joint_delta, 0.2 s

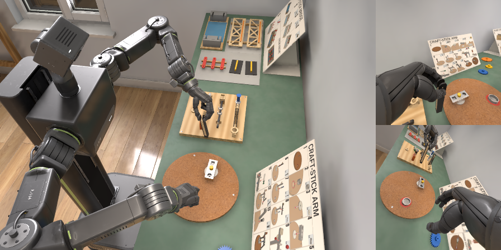R joints 135 67 -129 111 -60 52 156, 479 -241 197, 0 0 -100, 56 83 0, 47, tips 13 10 104, 20 69 106, 5 69 105, -9 34 55, -18 33 50. L joints 97 66 -94 132 60 -42 87, 474 102 196, 6 -60 -80, -99 8 -14, 10, tips 13 -29 104, 20 -52 105, 5 -51 105, -8 -34 48, -18 -34 44. Torso joints 655. Base. Camera 604 -599 1014, -16 62 -77, 98 20 -5

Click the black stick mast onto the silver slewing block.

R500501500501500500500501t500500500i500500500r500500500l500500500 L478355506447392454607490t502482493i498509497m499510496r500500500l500500500 B500500500
